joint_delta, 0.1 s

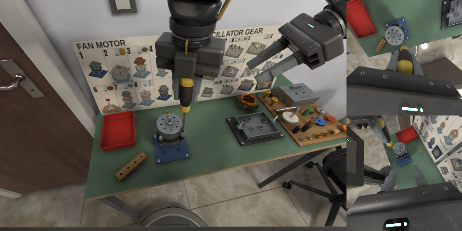R joints 130 59 -99 120 -49 44 91, 425 -196 316, 0 71 -71, 100 -1 0, 46. L joints 147 -2 -107 105 -52 49 9, 374 -29 285, 0 0 -100, -28 -96 0, 29. Torso joints 617. Base. Head 0 50. Camera 127 0 508, 64 0 -77, 0 -100 0

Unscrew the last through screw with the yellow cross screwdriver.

L524496464506560508175472
